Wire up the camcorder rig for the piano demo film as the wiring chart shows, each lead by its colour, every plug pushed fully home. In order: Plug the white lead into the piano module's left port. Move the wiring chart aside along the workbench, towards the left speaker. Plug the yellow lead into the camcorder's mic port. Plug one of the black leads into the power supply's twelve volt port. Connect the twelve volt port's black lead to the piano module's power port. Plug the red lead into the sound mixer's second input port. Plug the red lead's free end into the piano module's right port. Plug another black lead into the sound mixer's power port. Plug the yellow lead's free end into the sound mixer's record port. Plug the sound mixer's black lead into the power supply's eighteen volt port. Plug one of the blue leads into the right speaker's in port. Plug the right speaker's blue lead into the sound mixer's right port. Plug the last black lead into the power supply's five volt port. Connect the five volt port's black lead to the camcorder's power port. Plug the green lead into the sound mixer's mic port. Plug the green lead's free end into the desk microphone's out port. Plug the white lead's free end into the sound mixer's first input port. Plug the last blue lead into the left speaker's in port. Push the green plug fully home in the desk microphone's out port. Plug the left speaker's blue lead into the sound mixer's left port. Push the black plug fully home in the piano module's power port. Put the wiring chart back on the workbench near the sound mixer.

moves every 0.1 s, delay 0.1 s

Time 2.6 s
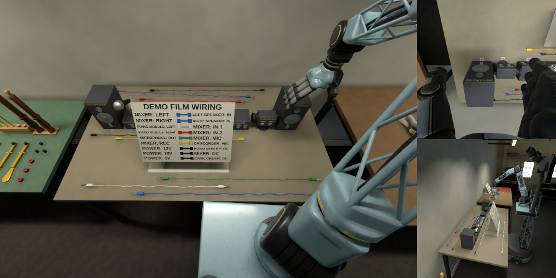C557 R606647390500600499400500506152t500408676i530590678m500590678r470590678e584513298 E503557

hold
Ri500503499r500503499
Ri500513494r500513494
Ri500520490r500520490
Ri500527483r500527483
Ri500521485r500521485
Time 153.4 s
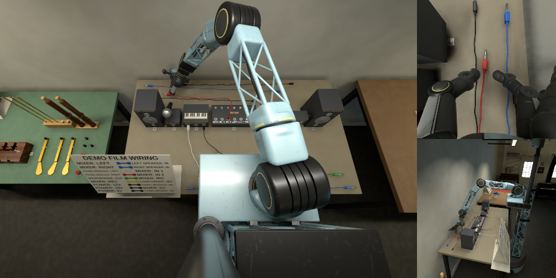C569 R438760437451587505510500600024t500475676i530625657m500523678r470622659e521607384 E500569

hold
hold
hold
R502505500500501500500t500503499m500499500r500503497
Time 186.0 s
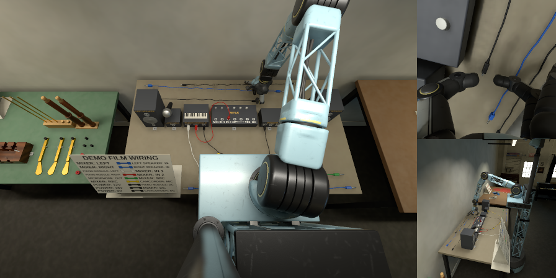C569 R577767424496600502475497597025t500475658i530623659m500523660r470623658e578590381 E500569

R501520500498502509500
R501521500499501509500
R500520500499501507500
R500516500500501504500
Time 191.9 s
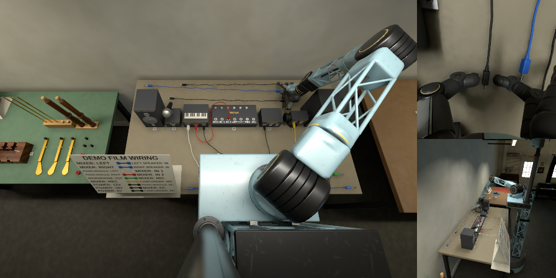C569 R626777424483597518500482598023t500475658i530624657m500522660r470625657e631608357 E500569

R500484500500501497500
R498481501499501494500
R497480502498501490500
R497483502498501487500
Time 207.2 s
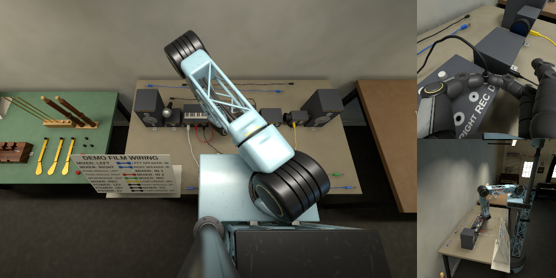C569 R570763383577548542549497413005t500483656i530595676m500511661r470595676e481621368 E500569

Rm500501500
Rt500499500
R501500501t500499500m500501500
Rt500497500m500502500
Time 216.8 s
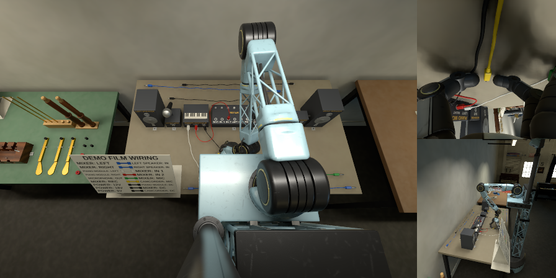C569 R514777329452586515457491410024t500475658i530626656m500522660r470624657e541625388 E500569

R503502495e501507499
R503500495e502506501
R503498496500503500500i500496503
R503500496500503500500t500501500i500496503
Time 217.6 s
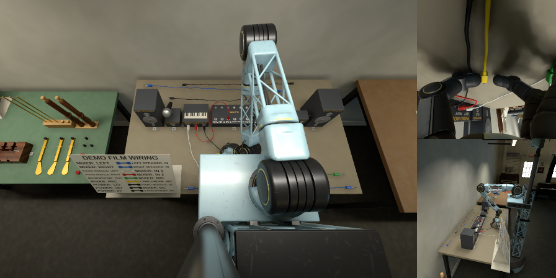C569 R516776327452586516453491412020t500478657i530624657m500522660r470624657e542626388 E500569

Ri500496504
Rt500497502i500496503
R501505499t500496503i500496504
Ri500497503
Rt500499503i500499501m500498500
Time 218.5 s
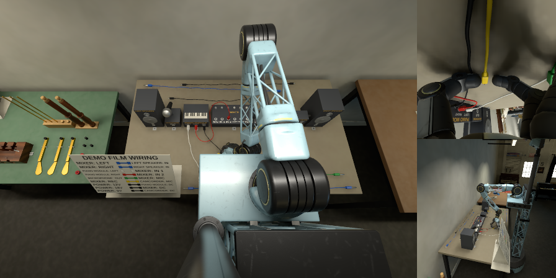C569 R516777328453587516453491412014t500480655i530625656m500517658r470622659e542626388 E500569

R502504501t500513495m500482490r500492506
Rt500516494m500479488r500492506
R501502500t500516493m500478487r500492505
R501499500t500516492i500493506m500477486r500492505
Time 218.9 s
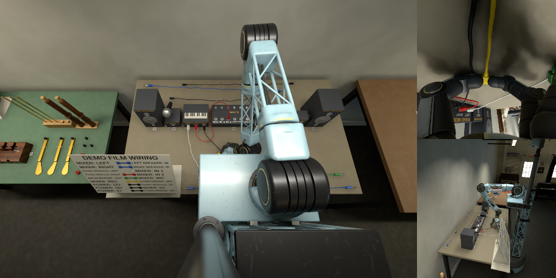C569 R516777328452587516453490412006t500483655i530624657m500512657r470612667e543626388 E500569

R500494499t500517491i500493506m500475485r500492505
R501487499t500518491i500492506m500474484r500492505
R501479499499499500500t500518490i500492506r500492504
R501475499497497500500t500519489i500492506m500473482r500492504
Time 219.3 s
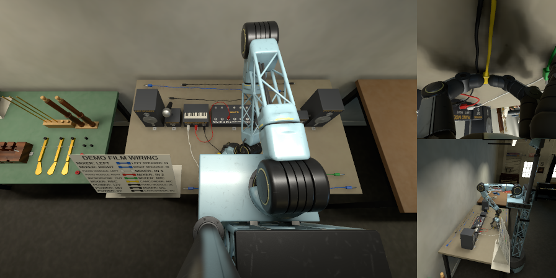C569 R517773328452587516453490412005t500484657i530616663m500512659r470602673e543620388 E500569

R501473499494495499500i500492505r500494503e496457497
R501473498491493498500i500492505m500472481e497449495
R502475498488491497500i500492505e501446492
R503477498487490497500i500492505e505447491
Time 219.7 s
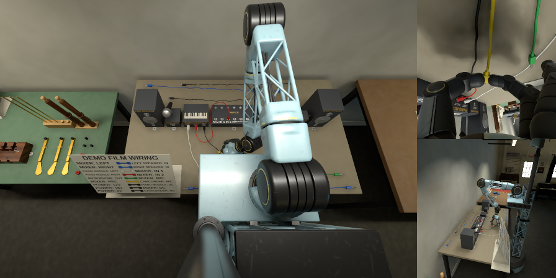C569 R517761327453588503460482410004t500485658i530607670m500513660r470595676e543600386 E500569

R503478499488490496500i500492505m500472480e508450490
R502479499489490495500i500493503e514455489
R502480500489490494500
R504482501490491494500
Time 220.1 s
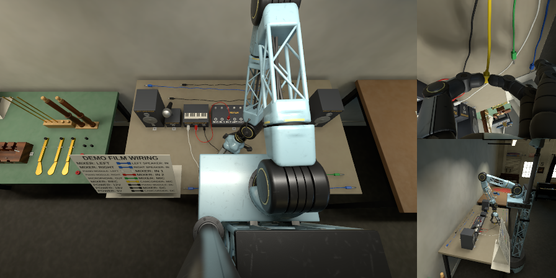C569 R518752325460590482472469409004t500485658i530597675m500513660r470595676e548581382 E500569

R504484501492492494500i500498501
R503487501494493494500e543487492
R502491500495495495500e553499494
R502493500496496496500e564509493
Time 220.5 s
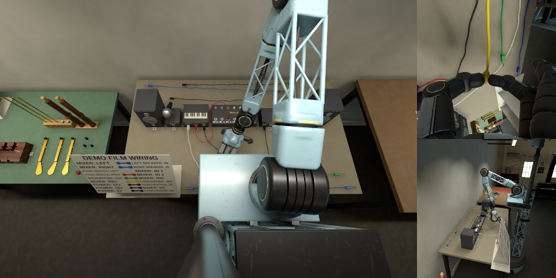C569 R520746325471590469479462410004t500485658i530595676m500513660r470595676e565575378 E500569

R503492502496496497500e567513491
R504490506497495495500e562513489
R504488505496493494500e543510491
R505486506495491492500e520504494
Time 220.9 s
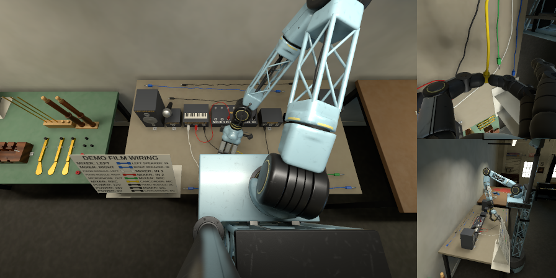C569 R521743326478590463482459411004t500485658i530595676m500513660r470595676e584578375 E500569

R506484508494490490500e503497498
R508483511495489488500e488492501
R510483514496488487500e478490503
R512484517497487486500
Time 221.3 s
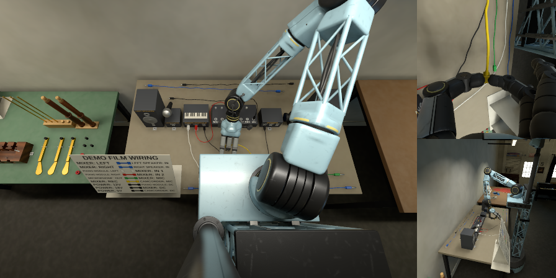C569 R525735330500589455490455411004t500485658i530595676m500513660r470595676e585575374 E500569

R513485519498487485500
R514487522499487485500
R515488525501487485500
R516490526502487486500
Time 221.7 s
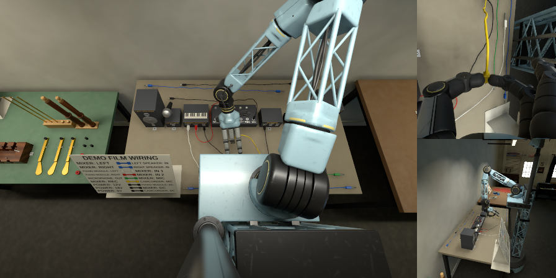C569 R532729339527585455498454411004t500485658i530595676m500513660r470595676e572570375 E500569

R517491528504487486500
R518493529505486486500
R518494529506486486500
R518495528507486487500
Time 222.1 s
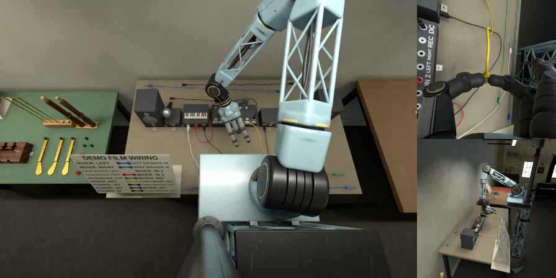C569 R540725352550580467506459409004t500485658i530595676m500513660r470595676e557567375 E500569

R518495529509486488500
R518496528510486489500
R517497527510486489500
R515499525511486490500e469503500
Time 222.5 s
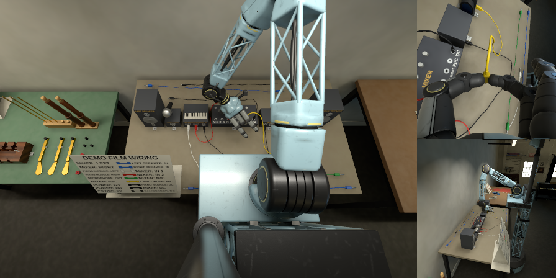C569 R549723364567573488518468407004t500485658i530595676m500513660r470595676e545566375 E500569

R514499524512485491500e470505500
R514500521512485492500e472507501
R513501518513486493500
R510504516513486494500
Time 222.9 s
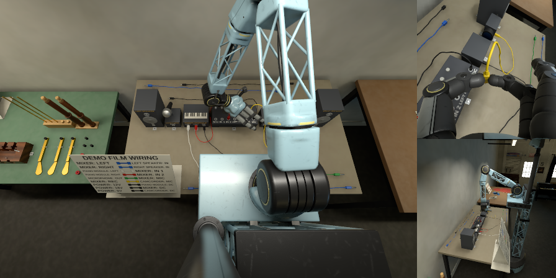C569 R555722374575565510532478408004t500485658i530595676m500513660r470595676e537567375 E500569

R509507513513485494500
R508512510513485495500
R506517508512487497500
R504526506510489498500
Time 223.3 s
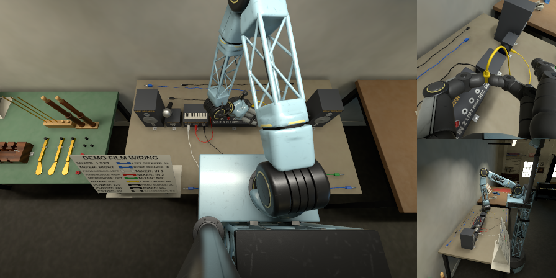C569 R559725381575554537549491413004t500485658i530595676m500513660r470595676e526576377 E500569

R503533504507491498500
R502538502504494499500
R501538500502497500500
R501532499501499500500
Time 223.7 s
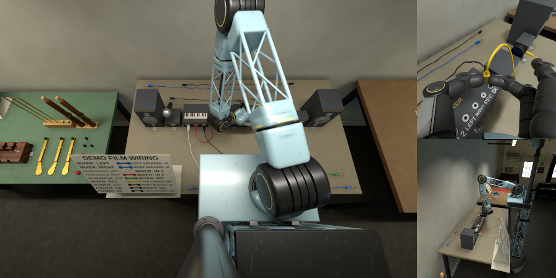C569 R560738383571548552559499419004t500485658i530595676m500513660r470595676e519594381 E500569

R500523500
R500515500
R501508500
R501503500
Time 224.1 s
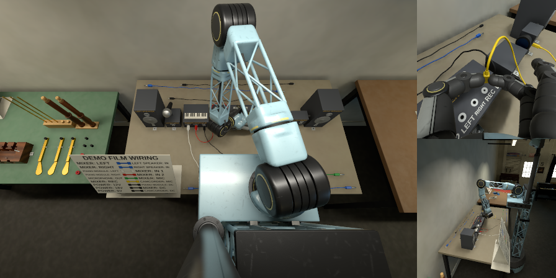C569 R560749383571547552560500420004t500485658i530595676m500513660r470595676e518607383 E500569

hold
R500500499
hold
R500501500
R500503500
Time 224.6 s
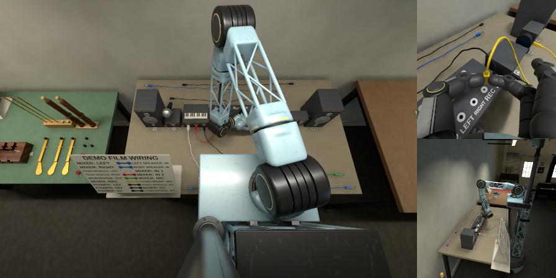C569 R560749383571547553560500420004t500485658i530595676m500513660r470595676e517607383 E500569

R500506500
R499509500
R499512501
R499512500499500500500
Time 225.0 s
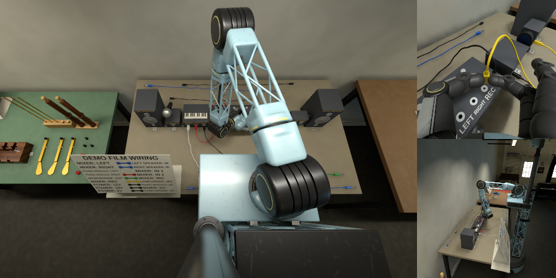C569 R560752383571547552560500420004t500485658i530595676m500513660r470595676e517610384 E500569

R500512500
R500511500
R500510500
R500507500
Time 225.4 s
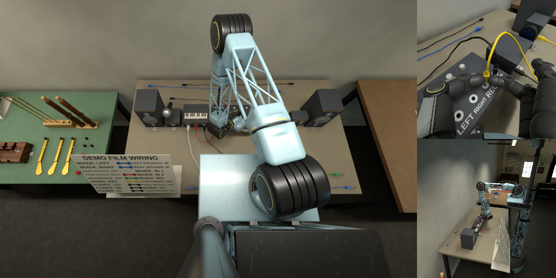C569 R560757383571548552560499420004t500485658i530595676m500513660r470595676e517615384 E500569

R500504500
hold
hold
hold
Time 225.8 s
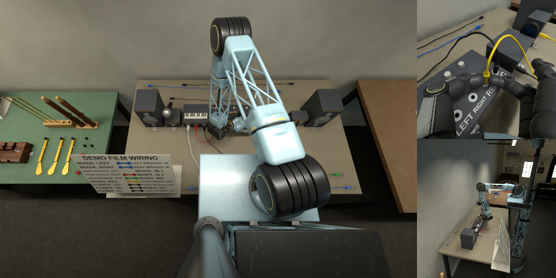C569 R560759383571548552560499420004t500485658i530595676m500513660r470595676e517617384 E500569

R500502500
R500504500
R499505500
R499505500
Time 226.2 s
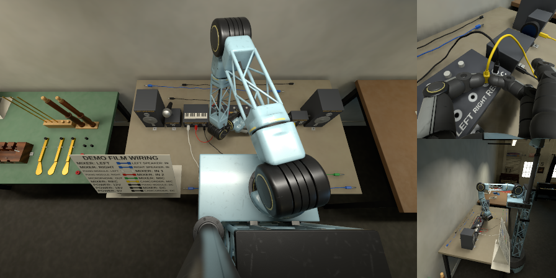C569 R560760383571548552560499420004t500485658i530595676m500513660r470595676e517617384 E500569

R500503500
hold
hold
R500505500
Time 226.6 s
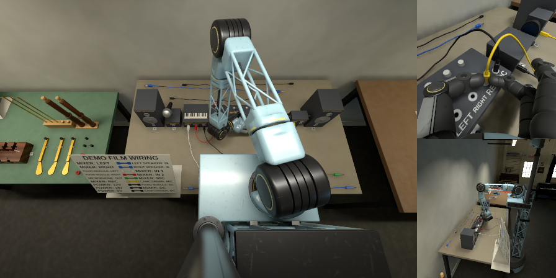C569 R560761383571548552560499420004t500485658i530595676m500513660r470595676e517618384 E500569

R500508500
R501509500
R501509501
R502507501
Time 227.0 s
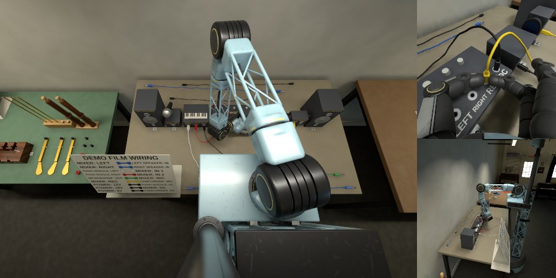C569 R560763383571548552560499420005t500485658i530595676m500513659r470595676e517620384 E500569

hold
hold
R501506500
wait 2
R500504500t500509494m500484491
R501501500t500500501m500499500
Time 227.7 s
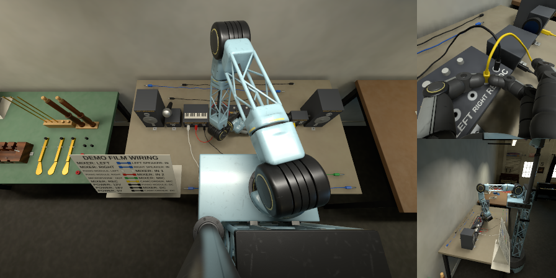C569 R560763384571548552560499420005t500485658i530595676m500513659r470595676e517620384 E500569

R501498501t500499500m500500501
R502495501t500499500m500501500
R503491502500500499500t500499499
R503487502t500499499m500501499
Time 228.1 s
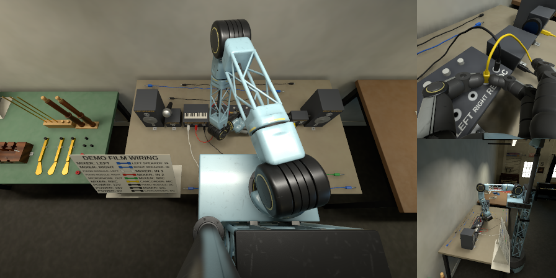C569 R560761383571548552560499420008t500483658i530595676m500514660r470595676e517618384 E500569

R502488501t500495499i500502499m500504499r500502499
R501492500t500495500i500515492m500505500r500515492
R501496500t500497500i500520489r500519489
Ri500520488r500522486
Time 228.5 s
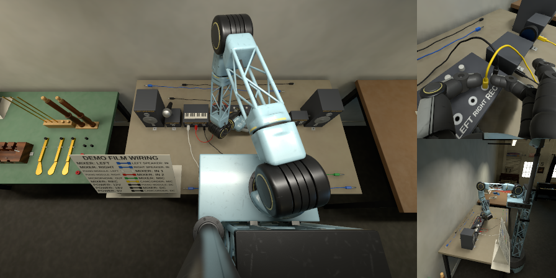C569 R561757384571548552560498420016t500479657i530603672m500518660r470603672e518614384 E500569

R500500500i500515489r500515489
Rt500503500i500511491m500498500r500511491
Rt500505500m500495500
hold
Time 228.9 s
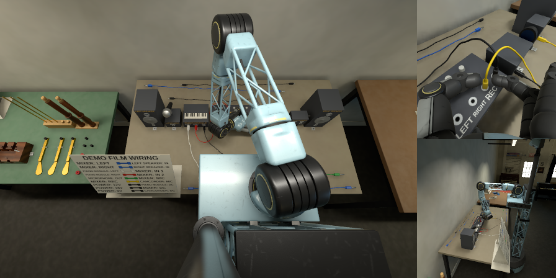C569 R561757384571547552560498420015t500480657i530622660m500518660r470621661e518614384 E500569

Rt500504500m500495500
Rm500495500
Rt500503500m500495500
Rt500503500m500495500
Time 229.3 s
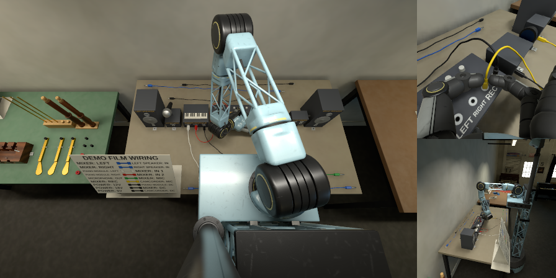C569 R561757384571547552560498420004t500484658i530625657m500512660r470622659e518614384 E500569

Rt500504500m500495500
Rt500504500m500495500
R500502500t500502498m500495497r500502498
R501504500t500510494i500497503m500483489r500499500
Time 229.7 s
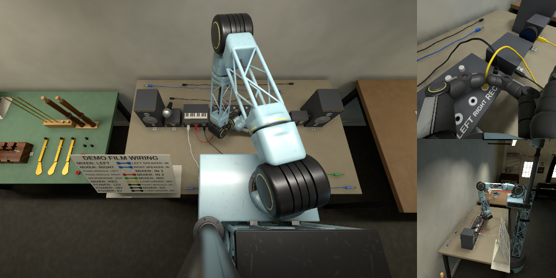C569 R561757384571547552560498420000t500486658i530625657m500509661r470622660e518614384 E500569

R501507500t500517489i500493506m500473481r500496504
R500510500t500519487i500491508m500470477r500494505
R500512500i500492506m500470478r500493505
R500512500i500492506r500493505
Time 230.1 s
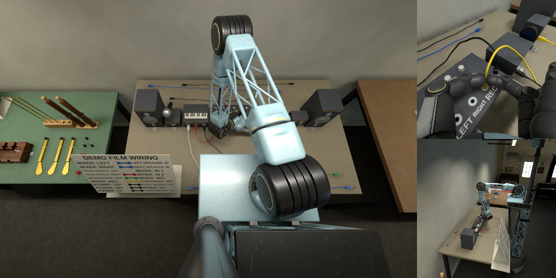C569 R561758385571547552560499420000t500487657i530615665m500509660r470615666e517616385 E500569

Ri500494504r500494504
R499511499i500498501r500494504
Rr500494504
hold
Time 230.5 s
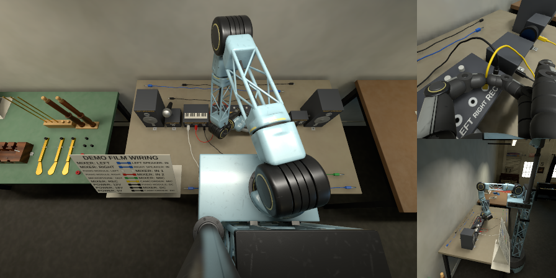C569 R561758385571547552560499420000t500487657i530605672m500509660r470608670e517616385 E500569

R499510499
R500505500
R500500500t500518488m500471478
R500499500t500512492i500510494m500479485r500505497
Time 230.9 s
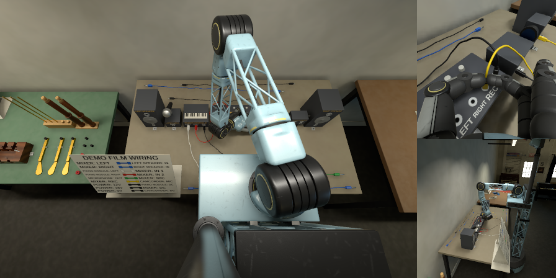C569 R561757384571547552560499420000t500487658i530603673m500508660r470605672e518615384 E500569

Rt500501498i500517488m500497495r500514490
Rt500492501i500514490m500510500
Rt500491501i500514488m500512500r500508493
Rt500491501m500512502r500506495
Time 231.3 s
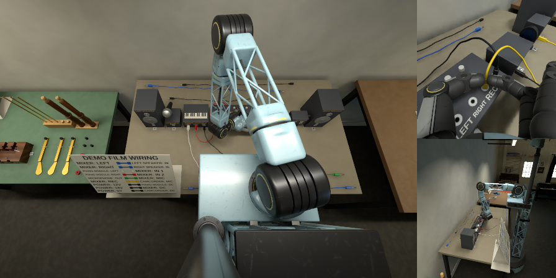C569 R561757384571547552560498420010t500482658i530618663m500515659r470615665e518615384 E500569

Rt500496500i500505496m500505501r500506495
Ri500505496m500501500r500505496
Rm500499500r500505496
R498497499i500504496r500505496
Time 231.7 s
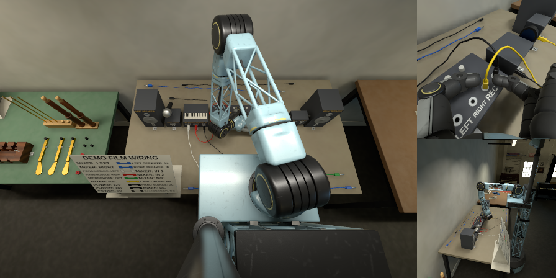C569 R561757384571547552560498420019t500478658i530623659m500520660r470618663e518615384 E500569

R496492497t500499500i500502498m500501500r500505496
R494483495t500498500m500502500r500505495
R493475494
R492467495499499501500r500504496
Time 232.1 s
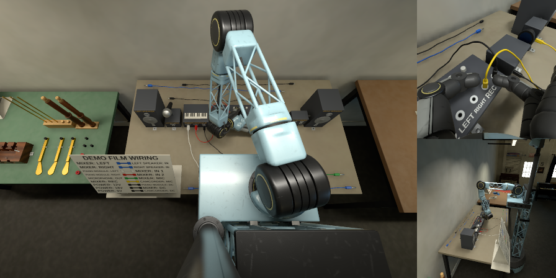C569 R559750382571548552560499420022t500476658i530625657m500521660r470621660e517608383 E500569

R493462496496498501500
R496462498493496502500
R499466501491494503500
R500471504488492504500
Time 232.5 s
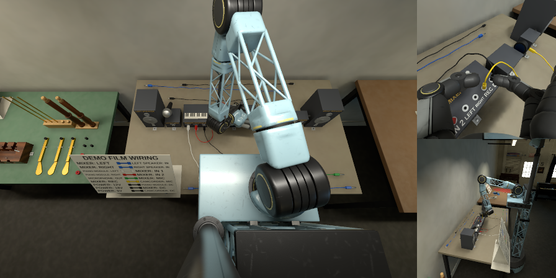C569 R556737381567553552564494423022t500476658i530625657m500522660r470621660e519593381 E500569

R499477505486490504500r500505496
R497481506486489505500
R495483507487488505500r500503497
R493486508487487505500
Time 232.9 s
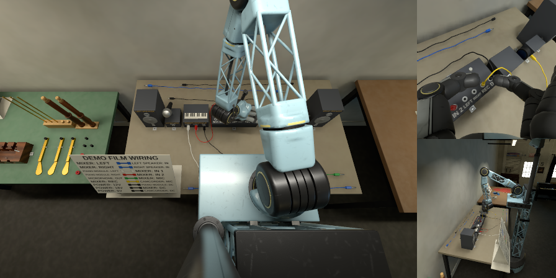C569 R554726384553569549577484439022t500476658i530625657m500522660r470625657e530566374 E500569

R491488509488487505500
R488491510488486505500
R486493511489485505500
R483495512490485505500
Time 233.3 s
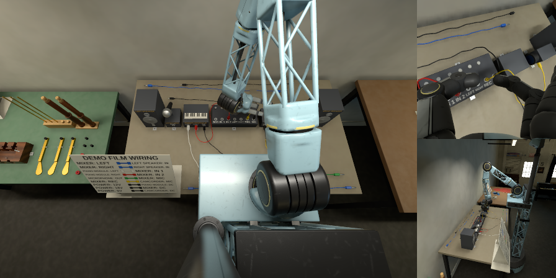C569 R550723387540579546588480457022t500476658i530625657m500522660r470625656e535555368 E500569

R480497513490485505500
R477500514490484504500
R475502514491483504500
R472504515492483504500
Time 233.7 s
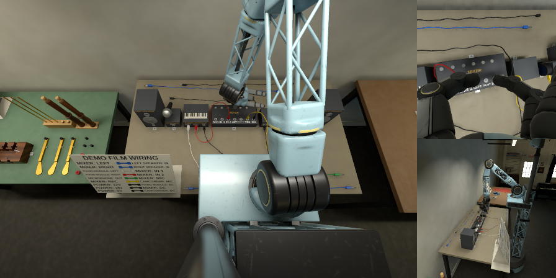C569 R540722393525587542596481481023t500476658i530625657m500522660r470625656e538548363 E500569

R471506515493483504500
R469508516494483503500
R467509517494483503500
R465510517494482502500
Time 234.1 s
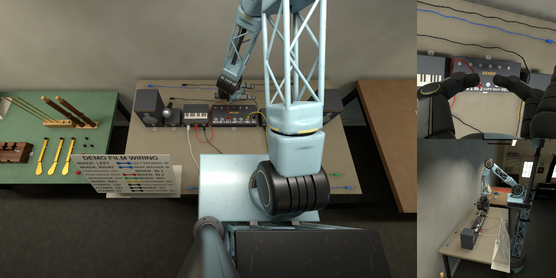C569 R525726400510593537598485512023t500476658i530625657m500522660r470625656e534548363 E500569

R464511517495482502500
R462512517496482502500
R462513517496482501500
R461514517496482501500
